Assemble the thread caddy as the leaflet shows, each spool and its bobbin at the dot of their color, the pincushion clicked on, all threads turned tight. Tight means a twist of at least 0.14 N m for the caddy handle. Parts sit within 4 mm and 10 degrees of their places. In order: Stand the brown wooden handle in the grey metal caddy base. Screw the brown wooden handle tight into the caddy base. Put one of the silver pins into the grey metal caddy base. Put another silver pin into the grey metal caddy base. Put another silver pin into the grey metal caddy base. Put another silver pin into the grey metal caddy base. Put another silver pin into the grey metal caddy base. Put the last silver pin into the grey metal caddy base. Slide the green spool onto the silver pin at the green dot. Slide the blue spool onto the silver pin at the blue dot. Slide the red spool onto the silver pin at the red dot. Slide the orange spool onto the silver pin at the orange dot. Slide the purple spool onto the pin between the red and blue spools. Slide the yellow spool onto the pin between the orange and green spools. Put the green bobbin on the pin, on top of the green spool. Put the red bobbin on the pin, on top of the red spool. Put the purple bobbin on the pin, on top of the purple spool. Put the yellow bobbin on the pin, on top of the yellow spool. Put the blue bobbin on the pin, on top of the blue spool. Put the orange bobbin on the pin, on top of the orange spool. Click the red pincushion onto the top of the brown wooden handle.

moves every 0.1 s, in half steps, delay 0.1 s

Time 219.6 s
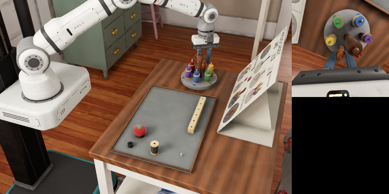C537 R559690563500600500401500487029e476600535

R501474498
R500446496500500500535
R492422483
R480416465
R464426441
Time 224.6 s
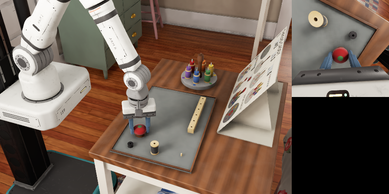C537 R490700462500600500401500487045e444565483

R536460548
R551462565
R557462575
R561460581
R562460583
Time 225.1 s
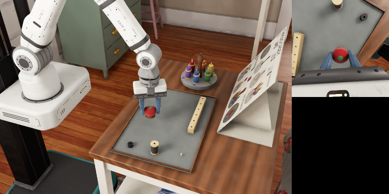C537 R501689477500600499401500487045e442561492

R562462583
R562466583
R562466583
R562466583
R563468581
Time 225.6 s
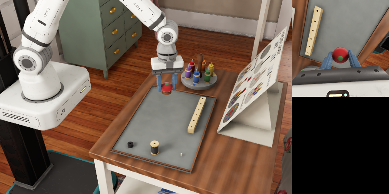C537 R517679500500600499401500487045e445561503

R562468583
R564470584
R564470584
R564472584
R563474586
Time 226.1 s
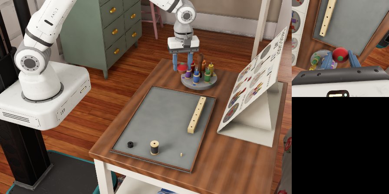C537 R533670522500600499401500487045e451566512

R563476586
R564478584
R564484584
R560494578
R545508558
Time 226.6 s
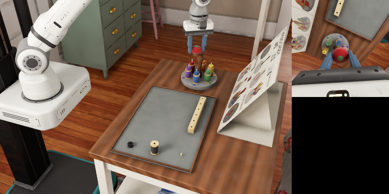C537 R549664544500600499401500487045e461576523

R528516536
R513512514
R507506505
hold
hold
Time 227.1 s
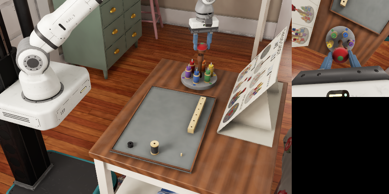C537 R554666552500600500401500487045e467583528

hold
R500508496
R500514496
R501518498
R501518498
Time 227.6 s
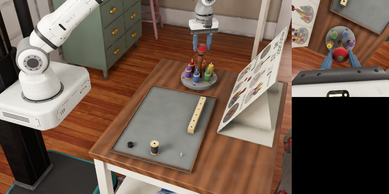C537 R554668551500600500401500487045e467584528

R501518498
R502516496
R502516496
R500514496
R502520496
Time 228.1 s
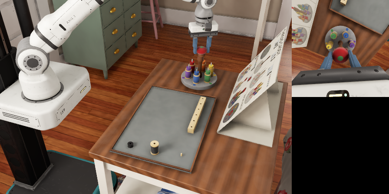C537 R554670552500600500401500487045e468585528

R502524496
hold
hold
hold
R502514496
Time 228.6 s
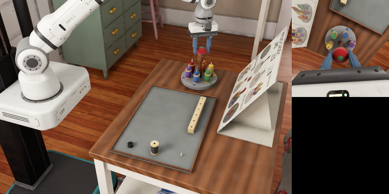C537 R554671552501600500401501487045e468585528

R502508496
R502502496
R502498496
R502496496
hold
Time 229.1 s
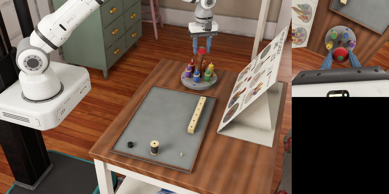C537 R554671552500600500401500487045e468585528

hold
R502496496500500500515
hold
hold
R500500496
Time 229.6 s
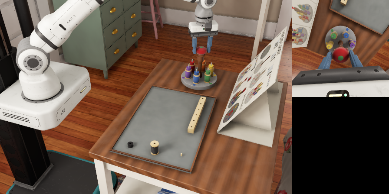C537 R554670552501600500401501487055e468584528

hold
hold
hold
hold
R501476498
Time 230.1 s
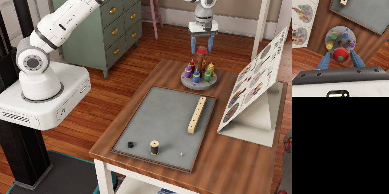C537 R554670551500600500401500487060e468584528

R501450498
R495436496
R485440494502500501520
R458442486
R431440479
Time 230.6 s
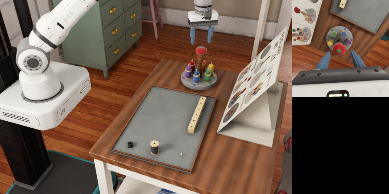C537 R552657551500600500401500487065e465580527

R411444473
R411456473
R429482478
R452502484
R476510490
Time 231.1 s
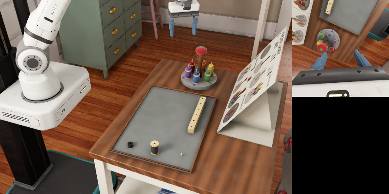C537 R532647546501600501401501487080e446563522

R493506495499500502500
hold
hold
hold
hold
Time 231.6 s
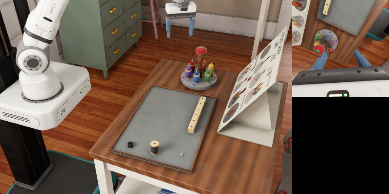C537 R530648545500600500401500487080e444562521

hold
hold
hold
hold
hold
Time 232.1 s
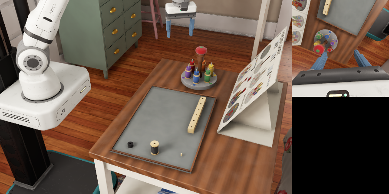C537 R530648545500600500401500487080e444562521

hold
hold
hold
hold
hold
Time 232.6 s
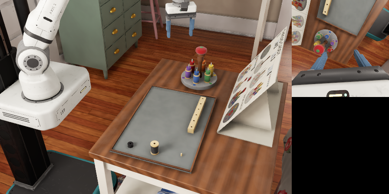C537 R530648545500600500401500487080e444562521

done
